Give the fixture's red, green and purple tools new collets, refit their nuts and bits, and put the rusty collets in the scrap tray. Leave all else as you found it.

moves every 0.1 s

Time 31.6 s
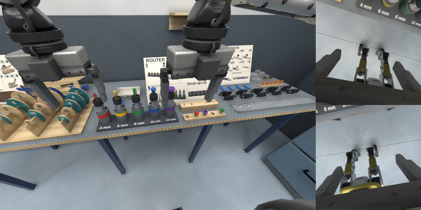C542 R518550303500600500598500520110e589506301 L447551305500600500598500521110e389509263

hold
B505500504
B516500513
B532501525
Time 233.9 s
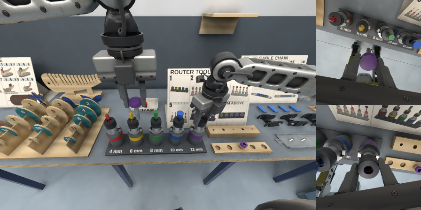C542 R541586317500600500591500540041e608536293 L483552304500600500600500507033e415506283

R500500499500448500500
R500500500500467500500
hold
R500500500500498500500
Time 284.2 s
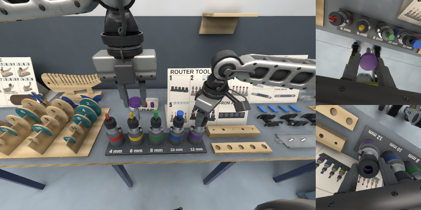C542 R541585317500600500421500439041e608532292 L483552304500600500600500507033e415506282

R500501500500555500500
R500501500500555500500e501496499
R500501500500556500500
R500501500500556500500
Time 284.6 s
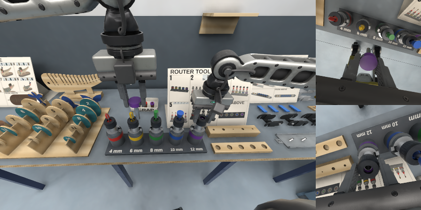C541 R541585317500600500401500516041e608531292 L483552304500600500600500507033e415506282

R500501500500556500500
R500501500500556500500
R500501500500556500500
R500501500500556500500e501496499
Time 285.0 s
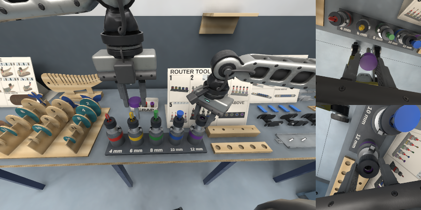C541 R541585317500600500436500577041e608531292 L483552304500600500600500507033e415506282

R500501500500556500500
R500501500500552500500
R500501500500533500500
hold
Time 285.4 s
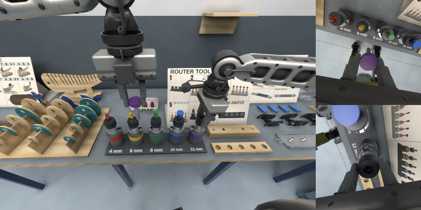C542 R541585317500600500500500600041e608530292 L483552304500600500600500507033e415505282

R500501500500502500500
hold
hold
R500501500500500500513
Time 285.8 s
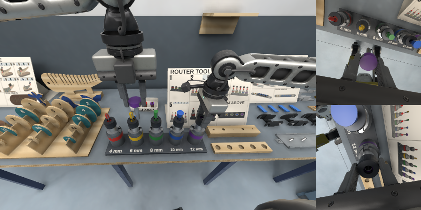C541 R541585317500600500501500600042e608530292 L483552304500600500600500507033e415505282

hold
hold
hold
R500500500501495500500
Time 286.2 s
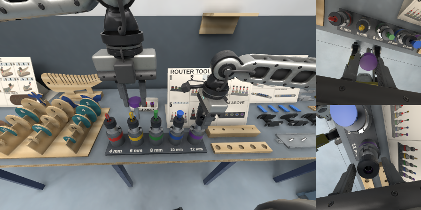C542 R541585317500600500501500600054e608530292 L483552304500600500600500507033e415505282

R500500500500476500500
R500500500500456500500
R500500500500446500500
R500500500500443500500e502500499
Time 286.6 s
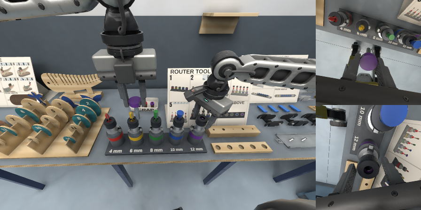C542 R541586317500600500441500581054e608531292 L483552304500600500600500507033e415505282

R500500500500443500500
R500500500500443500500
R500500500500443500500e500500500
R500500500500443500500
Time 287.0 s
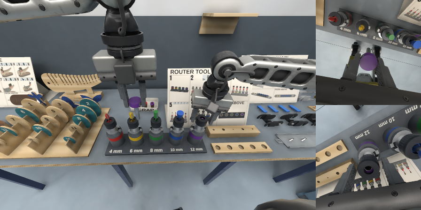C542 R541586317500600500401500510054e608532292 L483552304500600500600500507033e415506282

R500499500501443500500
R500500500501443500500
R500500500500443500500e500500500
R500500500500443500500
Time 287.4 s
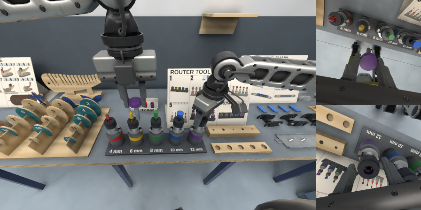C542 R541586317500600500426500433054e609533292 L483553304500600500600500507033e415506282

R500500500500443500500
R500500500500443500500e499498500
R500500500500443500500
R500500500500443500500
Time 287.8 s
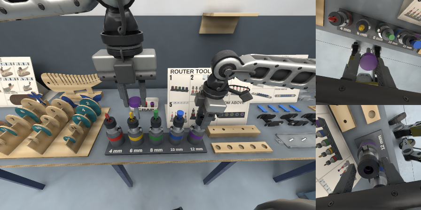C542 R541585317500600500500500400054e609531292 L483552304500600500600500507033e415506282

R500500500500443500500
R500500500500443500500
R500500500501443500500
R500500500501443500500e499499500
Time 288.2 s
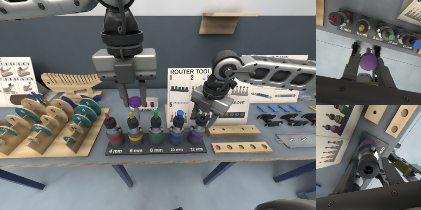C542 R541585317500600500575500433054e609533292 L483552304500600500600500507033e415505282

R500500500500444499500
R500500500500444499500
R500500500500443500500
R501500500500443500500e501500499
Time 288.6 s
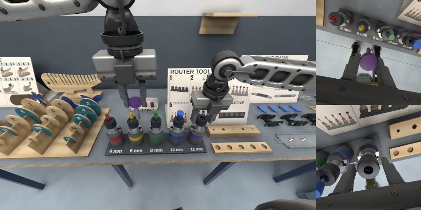C542 R541586317500600500599500510054e609533292 L483552304500600500600500507033e415506282

R500500500500443500500
R500500500500444500500
R500500500500450500500
R500500500500459499500
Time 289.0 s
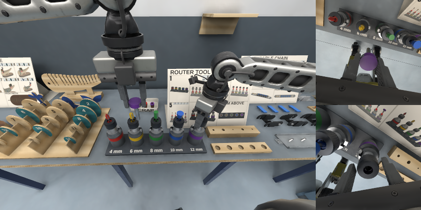C542 R541586317500600500565500576054e609534292 L483553304500600500600500507033e415506282

R500500500500476500500e499496500
hold
hold
R500500499500500500460
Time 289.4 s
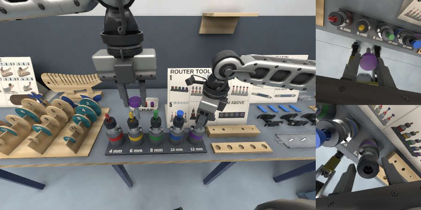C542 R541585317500600500553500585054e609532292 L483552304500600500600500507033e415505282

R500500499500500500460
R500500500500500500460
R500500500500500500490
R500500500500504500490
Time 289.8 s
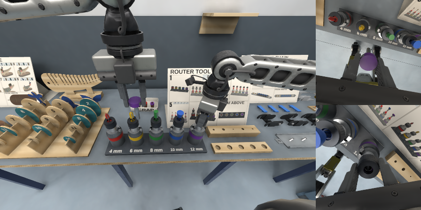C542 R541585317500600500553500585041e609533292 L483552304500600500600500507033e415505282

R500500500500523500490
R500500500500544500500
R500500500500554500500
R500500500500555500500
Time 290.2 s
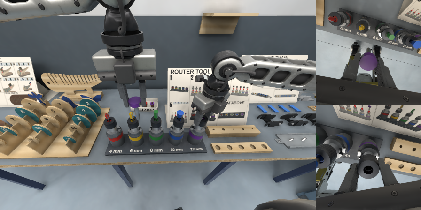C542 R541586317500600500593500537041e609533292 L483552304500600500600500507033e415505282

R500500500500555500500
R500500500500556500500e500497500
R500500500500556500500
R500500500500556500500
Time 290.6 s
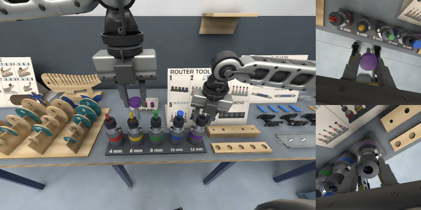C542 R541586317500600500591500458041e609533292 L483552304500600500600500507033e415506282

R500500500500556500500
R500500500500556501500e500497499
R500500500500556501500
R500500500500556501500
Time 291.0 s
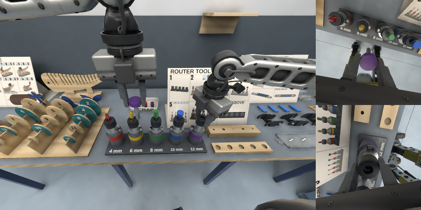C542 R541585317500600500531500405041e609532292 L483552304500600500600500507033e415505282

R500500500500556501500
R500500500500556500500
R500500500500556500500e500497500
R500500500500556501500
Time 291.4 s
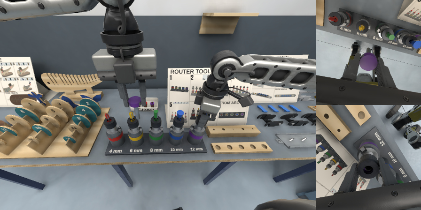C542 R541586317501600500451500413041e608532292 L483552304500600500600500507033e415506282

R500500500500556501500
R500500500500556500500
R500500500500556500500
R500499500500556500500e501496499
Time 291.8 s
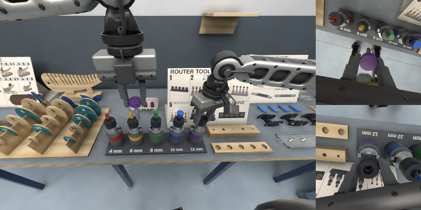C542 R541586317500600500406500466041e608532292 L483552304500600500600500507033e415505282

R500499500500555501500
R500499500500555500500
R500499500500556500500
R500499500500556500500
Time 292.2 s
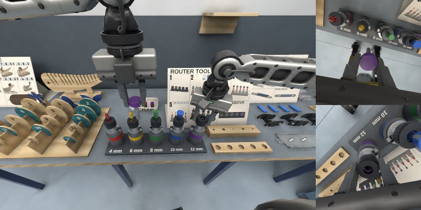C542 R541585317500600499416500554041e608531292 L483552304500600500600500507033e415505282

R500499500501556500500
R500499500501556500500e501496499
R500499500500556500500
R500499500500552500500
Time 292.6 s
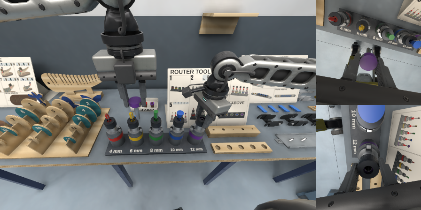C542 R541586317500600500482500598041e608531292 L483552304500600500600500507033e415506282

R500499500500533500500
R500499500501513500500
hold
hold
